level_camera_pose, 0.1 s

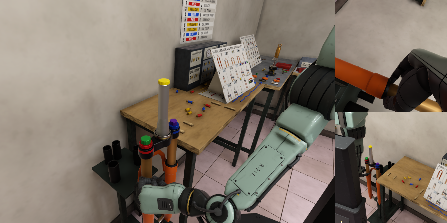R -51 489 401, -34 34 88, -93 0 -36, 18, tips 14 30 148, 20 82 150, 8 52 78, -14 49 70. Base. Camera 622, 2 48 88, 100 -3 0
R487622350466534588407500464018t500500500i500500500m500500500r500500500 B500500500

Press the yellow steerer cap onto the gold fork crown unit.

R487620350466534588407500464019t499499500i500500499m500500503r500500502
